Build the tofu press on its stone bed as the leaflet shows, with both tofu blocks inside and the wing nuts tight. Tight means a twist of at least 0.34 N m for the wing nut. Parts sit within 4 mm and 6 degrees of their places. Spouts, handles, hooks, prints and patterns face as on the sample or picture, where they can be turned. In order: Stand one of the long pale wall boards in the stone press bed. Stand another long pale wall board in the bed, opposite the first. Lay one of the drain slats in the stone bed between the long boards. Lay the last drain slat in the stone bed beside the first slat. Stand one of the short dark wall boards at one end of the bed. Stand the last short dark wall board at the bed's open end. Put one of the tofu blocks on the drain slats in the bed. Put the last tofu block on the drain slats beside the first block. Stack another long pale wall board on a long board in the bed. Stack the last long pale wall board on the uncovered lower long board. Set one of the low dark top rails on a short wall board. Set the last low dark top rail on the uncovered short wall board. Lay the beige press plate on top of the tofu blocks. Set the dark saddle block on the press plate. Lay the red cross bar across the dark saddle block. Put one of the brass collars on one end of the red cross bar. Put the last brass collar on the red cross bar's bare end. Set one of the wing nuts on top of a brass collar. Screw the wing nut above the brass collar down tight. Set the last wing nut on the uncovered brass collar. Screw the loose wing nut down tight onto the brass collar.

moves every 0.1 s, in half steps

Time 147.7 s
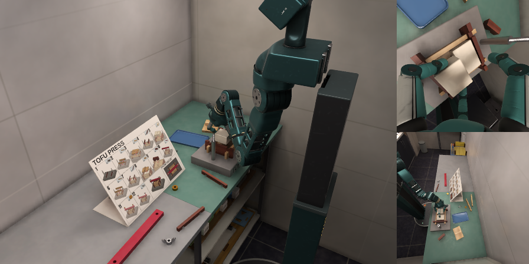C531 R532707601526589537597475494086t500458651i555532653m458525653e550692529

R500524500
R499524498
R499522498
R500518500
R500516500
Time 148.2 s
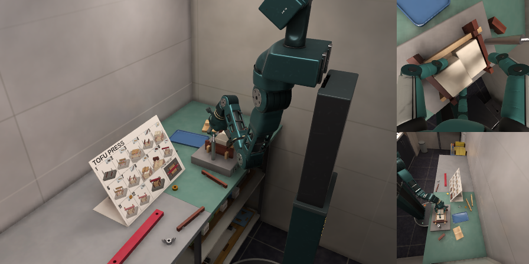C531 R532713601526589538597474494086t500458651i555532653m458525653e551693525

R500516500
R500514500
R500512500
R500508500
hold
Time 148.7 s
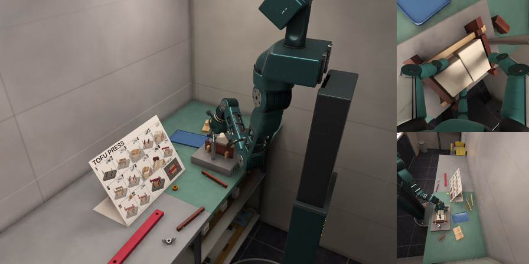C531 R532717601526589538597474494086t500458651i555531653m458525653e551694523

hold
hold
Rt500479500m484509499
Rt500477500
Rt500477499m484509499
Rt500478497m490506499
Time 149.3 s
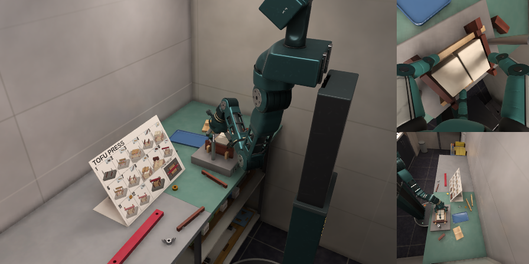C531 R532716601525589538597475494110t500438651i555532653m444533653e551694524

Rt500485498m498501500
Rt500502501m501500501
Rt500512503m503498501
Rt500512502m505497501
Rm505497501
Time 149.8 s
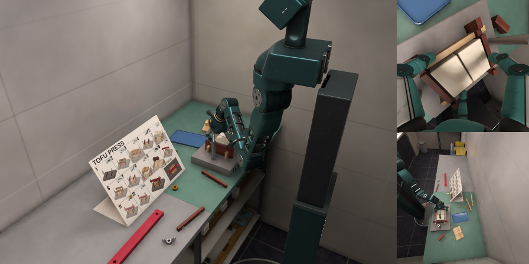C531 R532716600526589537596474494112t500436652i555532653m444533653e551694524

Rm505497501
hold
Rm503498500
R500500500m501500500
R500488500m498501499
R500474500m496502499
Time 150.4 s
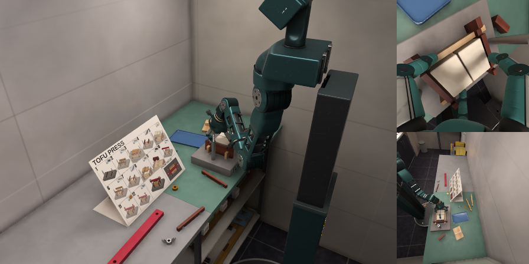C531 R532716600526589537597474495108t500438651i555532653m447531653e551694524

R500456500t500499501
R500448500t500498501
R500454500t500498501
R500470500
R500484500t500499500
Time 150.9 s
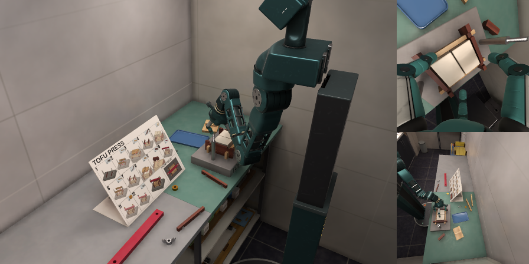C531 R532705600525589538597475495112t500435653i555532653m444533653e549691530

hold
hold
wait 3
R501502502
hold
hold
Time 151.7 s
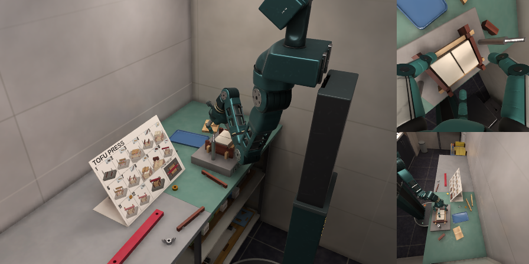C531 R532704601526589538597475494112t500435652i555532653m443533653e549691530

hold
R486488504499502503500t500506500i496497500m505497500
R468476510499504505500t500512500i491495500m509495500
R442470516495506510500t500512500i490494500m510494500
R420468523492506514500i490494500m510494500
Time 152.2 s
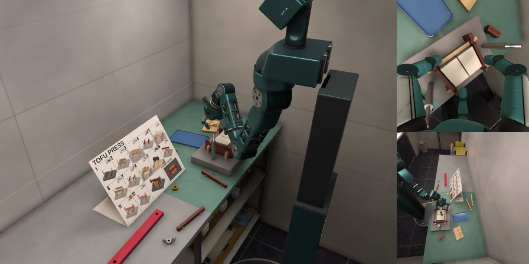C531 R523700603522591534598480492091t500447653i546526653m452527653e546689535

R404466523491508517500t500504500i490494500m510494500
R399466522489508516500t500503500i490494500m510494500
R396466521488508514500t500506500i490494500m510494500
R398468520489506513500t500511500i489494500m511494500
R398468520489506513500t500512500i495497500m510494500
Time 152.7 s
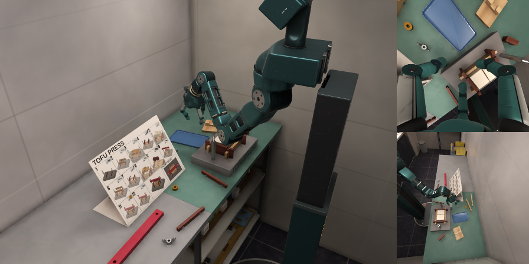C531 R496691608512596523599491486060t500457653i531518653m468519653e532677548

R399468522490506511500t500512500i495497500m505497500
R397468523490506511500t500501500
R397470523491506512500t500508498i486492496m512493496
R398470524494506513500t500503500i499499500m502499500
R398470524494506513500t500504500
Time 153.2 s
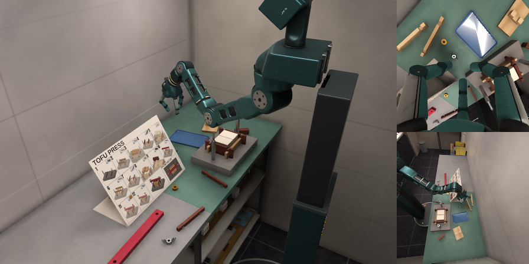C531 R468683614504599514598499481041t500467652i523513652m476514651e518661556

R399470522492508514500t500501501
R400470521491508517500
R404470519494510520500
R412472513494510520500
R432480508494508518500
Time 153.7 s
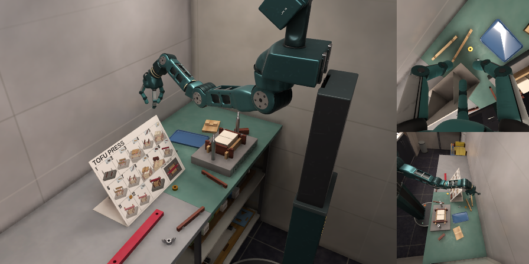C531 R442675618490599506595512472045t500468653i527515653m474515653e507640561

R456486505496508512500
R481494504498504508500
R495498503
hold
hold
hold
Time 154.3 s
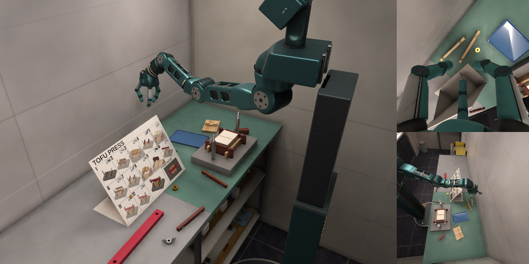C531 R438674619485599505594516470045t500468653i527515653m474515653e505635562

R500506500e500506500
R500516500e500516500
R500526500e500528500
R500536500e500538500
R500546500e500544500
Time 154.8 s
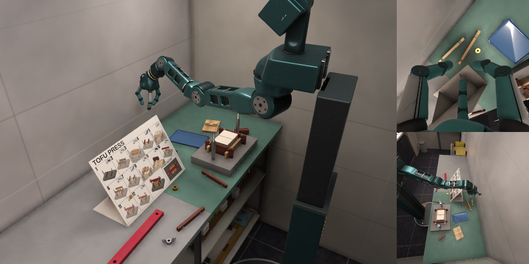C531 R438680619485599505594516470045t500468653i527515653m474515653e505640562

R500554500e502548499
R500552500e502548499
R500550500e500546500
R500544500e500544500
R500542500e500544500
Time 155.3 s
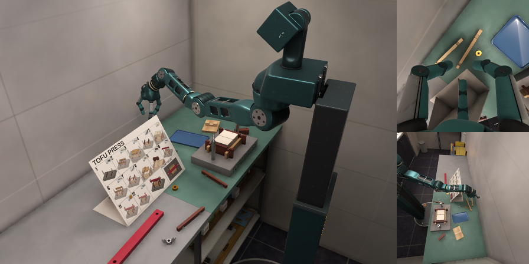C531 R438693619485599505594516470045t500468653i527515653m474515653e505653562

R500542500e500544500
R500544500e500544500
R500540500e500542500
R500540500e500544500
R500544500e500544500
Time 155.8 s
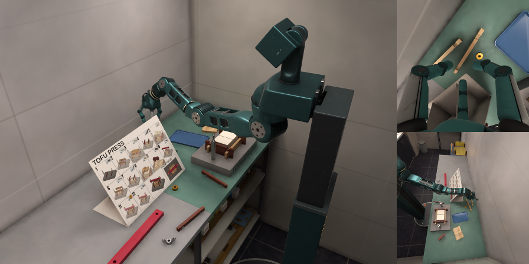C531 R438705619485599505594516470045t500468653i527515653m474515653e505664562

R502544499e500544500
R500542500e500542500
R500540500e500542500
R500542500e500542500
R500542500e500542500
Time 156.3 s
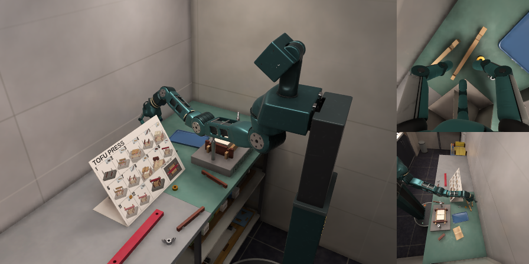C531 R438716619485599505594516470045t500468653i527515653m474515653e505676562

R500540500e500542500
R500534500e498540501
R500526500e498534501
R500514500
hold
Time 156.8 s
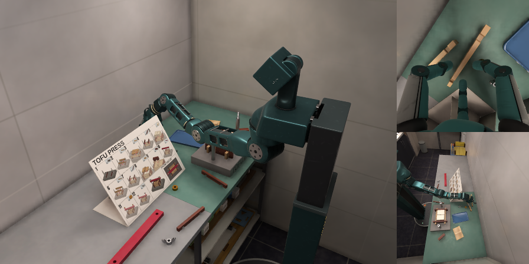C531 R438724619485599505594516470045t500468653i527515653m474515653e505685562

hold
hold
hold
R500520500
R502536499
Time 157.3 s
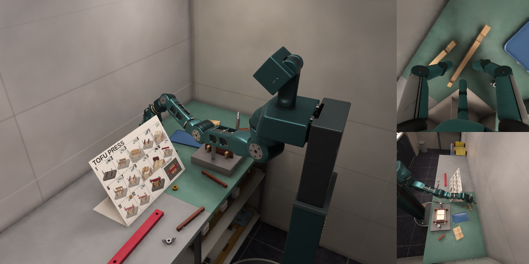C531 R438725619485599505594516470045t500468653i527515653m474515653e505685562

R501546497
R500544500
R494536501
R490524503
R492510502
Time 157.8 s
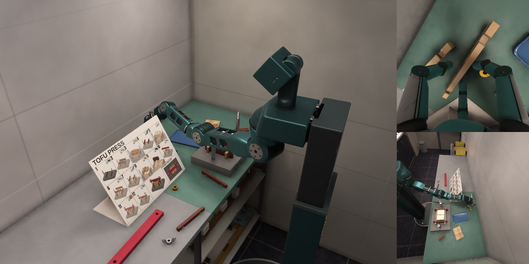C531 R437735619485599505594516470045t500468653i527515653m474515653e505687561

hold
hold
hold
Rt500510500
Rt500514502
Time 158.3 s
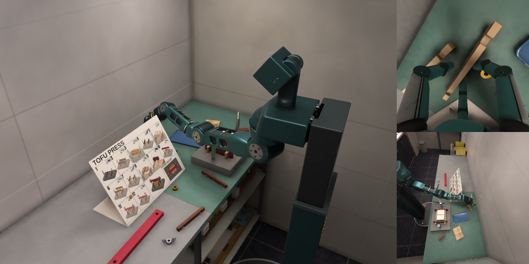C531 R437736619485599505594516470042t500474653i527515653m473515653e505687561

Rt500515501
Rt500517498
hold
hold
Rt500508497
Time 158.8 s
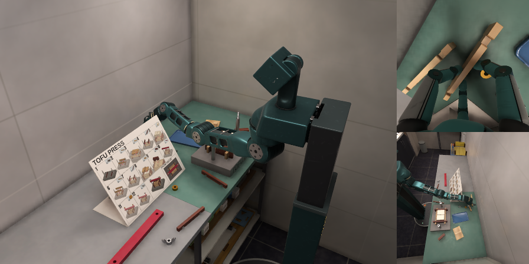C531 R437736619485599505594516470032t500490653i527516653m473516653e505687561

Rt500511496
Rt500513494
Rt500514492i499500500
Rt500515490i498499499m502500499
Rt500515489
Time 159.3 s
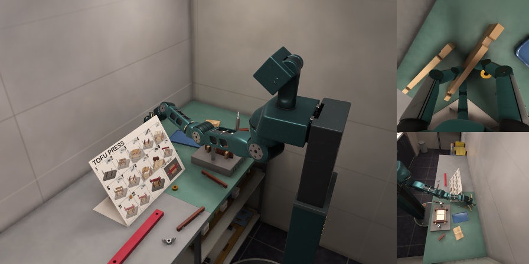C531 R437736619485599505594516470031t500493652i528516653m472516653e505687561

R500500500
R500492500e500490500
R500480500e500478500
R500466500e500466500
R500456500e500458500
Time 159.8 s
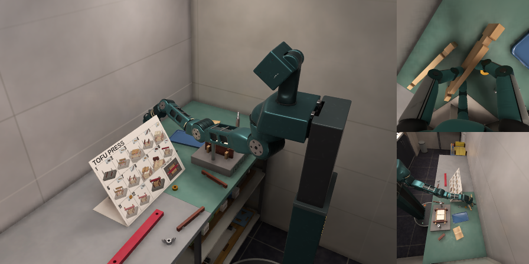C531 R437731619485599505594516470031t500493650i528516653m472516652e505683561

R500446500e498452501
R502442499e498452501
R500448500e500452500
R500454500e500452500
R500452500e500452500
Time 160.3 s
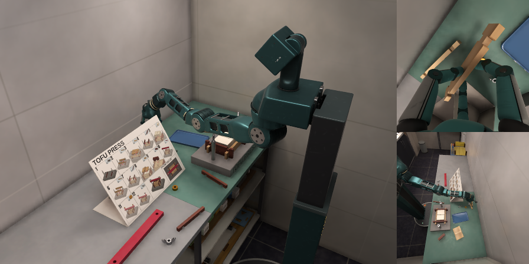C531 R437717619485599505594516470031t500493650i528516653m472516652e505670562

R500454500e500454500
R500456500e500454500
R502456499e500456500
R500454500e500454500
R500456500e500454500
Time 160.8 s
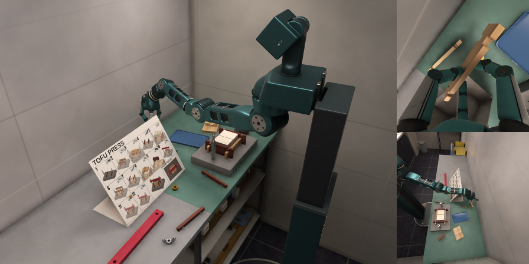C531 R437704619485599505594516470031t500493650i528516653m472516652e505658562

R499458498e500454500
R501466497e500458500
R500478500e500470500
R500490500
hold
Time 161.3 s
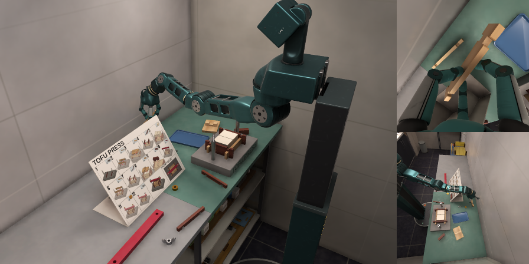C531 R437698619485599505594516470031t500493650i528516653m472516652e505649561

hold
hold
hold
R519500500498502497500
R542500500497504495500
R571504501495506491500
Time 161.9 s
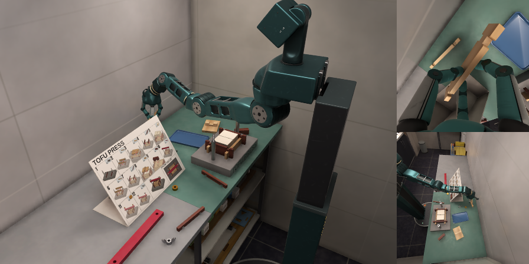C531 R441698619487599504594514468031t500493650i528516653m472516652e507653561

R591506499494508490500
R604508493494508490500
R608508489495508491500
R610508485498510492500
R610508485498510492500
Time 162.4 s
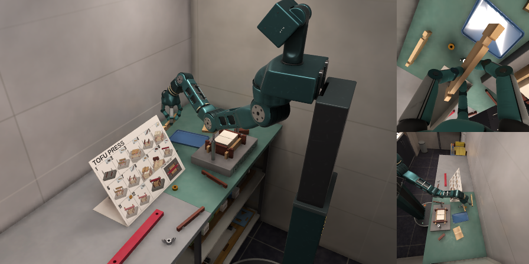C531 R468700617494600501592506461031t500493650i528516653m472516652e520671560

R610508485498508492500
R609506488499508494500
R609506488499508494500
R609506488498508492500
R609508488498508492500
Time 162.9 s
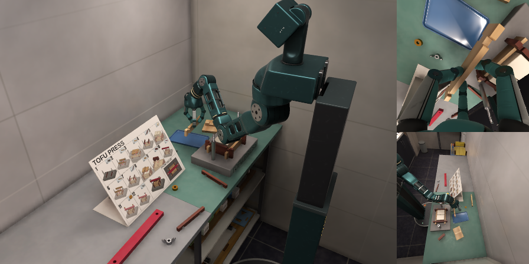C531 R497702614500600501589500454031t500493650i528516653m472516652e534683556

R609508488495510491500
R604508486495510491500
R591508485495510491500
R560516487496508493500
R529520494
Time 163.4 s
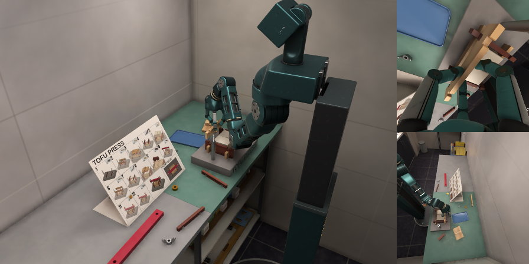C531 R522705610506600497584493446031t500493650i528516653m472516652e545689554

R508514498
R500506500499500498500
hold
hold
R498506501499500498500
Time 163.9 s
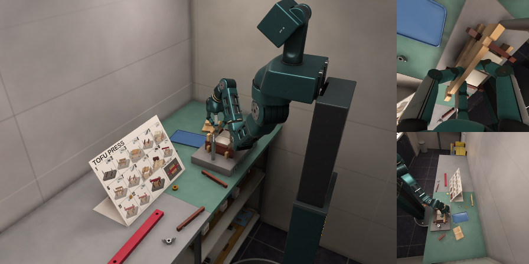C531 R523707610507600496584492446031t500493650i528516653m472516652e546690553

R498514501
R498518501
R500518500
R500516500
R500514500
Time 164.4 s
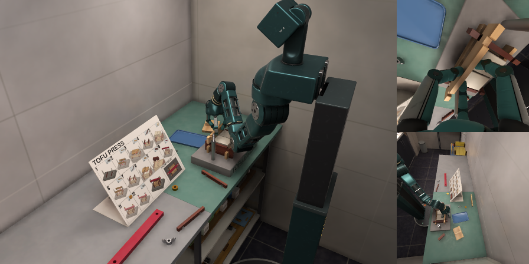C531 R522711610508600496584491446031t500493650i528516653m472516652e546691551

R500512500
R500512500
R500508500
hold
hold
Rt500491500i510506500m490506500
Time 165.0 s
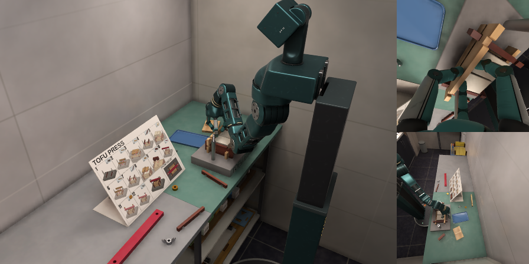C531 R522714610508600496584491446031t500493650i528516653m472516652e546692550

Rt500489497i514508499m486508499
Rt500489497i514508500m486508500
Rt500489500i507504499m493504499
Rt500494503i499499500m501499500
Rt500498504i496498500m504498500
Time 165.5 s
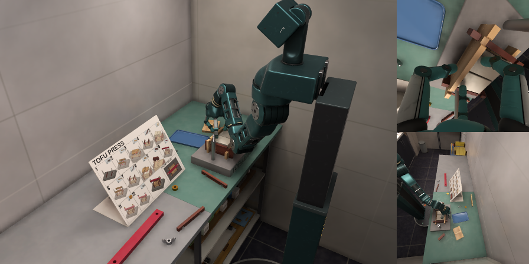C531 R522714610508600496584491446062t500478649i541524652m459524652e546692550

Rt500501503m504498501
hold
Ri498499500
hold
hold
R500490500
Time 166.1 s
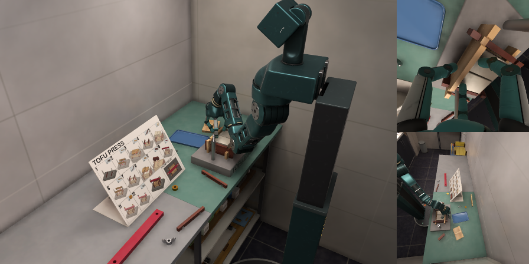C531 R523713610508600496584491446055t500479652i537521652m463522653e546692550

R500478500
R500466500
R500460500
R500466500
R500478500
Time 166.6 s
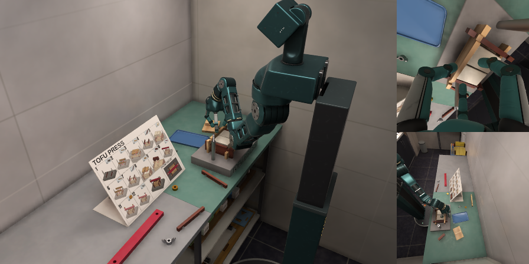C531 R523705610508600496584491446055t500479652i537521652m463522653e545689554

R500488500
hold
hold
hold
R480500502500500504500t500496500i495497500m505497499
R459498506502502508500i491495500m510494499
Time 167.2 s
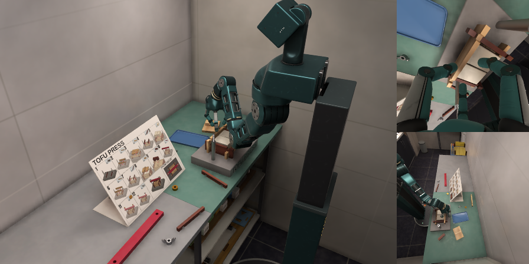C531 R521704610506600496584492446054t500478652i536521652m464521653e545688555

R432496508503502512500i490494500m511494500
R412496509502504515500i490494500m510494500
R397496508501504518500t500503499i497498499m503498499
R392496507501504518500t500512495i487492494m513493494
R389496506501504518500t500499500i497498500m503498500
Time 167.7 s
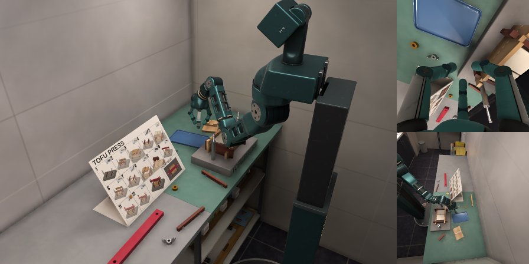C531 R497703613493600497582504443032t500479651i523513651m477513650e536686555

R391496505501504518500t500503499i493496498m507496498
R392496507500502516500t500493503i504502503m496502503
R390496508502502515500i503502502m497502502
R391498510502502515500
R391498510502502515500
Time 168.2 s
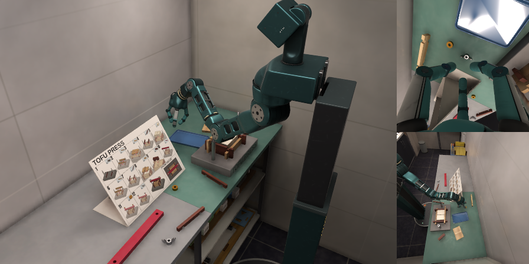C531 R468702615479598498580515441034t500475652i522513652m478513652e524679556

R392498511503502517500
R392498511503502517500
R391498510504504519500
R392498507505504520500
R398498506505504520500
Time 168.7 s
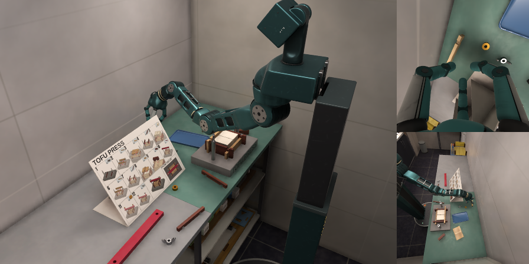C531 R438702617465594501575528440035t500475653i522513652m478513652e512668556

R407496505505506520500
R429496503503506517500
R454498502503506512500
R479498501
hold
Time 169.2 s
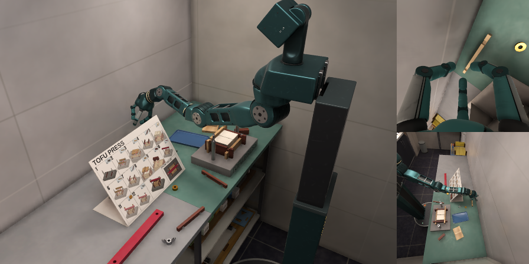C531 R422701618454589505568539438035t500475653i522513652m478513652e506660556

R500500500
hold
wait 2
R500508500e500508500
R500522500e500522500
R500538500e500538500
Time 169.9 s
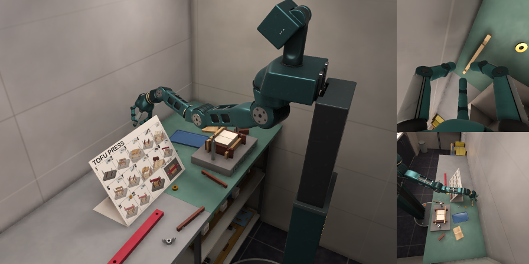C531 R422703618454588505568539438035t500475653i522513652m478513652e506662556

R500550500e502546499
R500556500e502546499
R500550500e500544500
R500544500e500544500
R500542500e500544500
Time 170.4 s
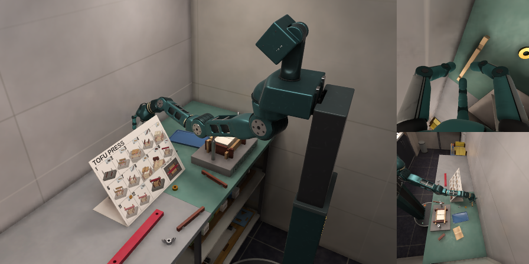C531 R422717618454588505568539438035t500475653i522513652m478513652e506674556

R500542500e500544500
R500542500e500544500
R500532500e500544500
R500518500e500528500
hold
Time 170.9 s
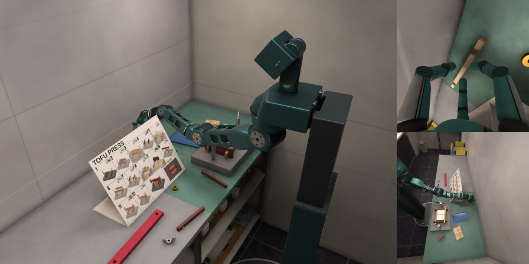C531 R422726618454589505568539438035t500475653i522513652m478513652e506685556

hold
hold
hold
R500504500
R500516500
